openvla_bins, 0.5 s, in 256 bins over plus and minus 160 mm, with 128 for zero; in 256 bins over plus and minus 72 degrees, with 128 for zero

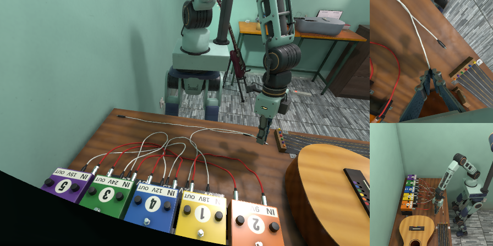R 279 53 623, 9 79 60, 69 -49 54, 9. Base. Camera 545, 1 -73 -69

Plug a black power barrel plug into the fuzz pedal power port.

99 136 62 127 166 163 1 128 128 128
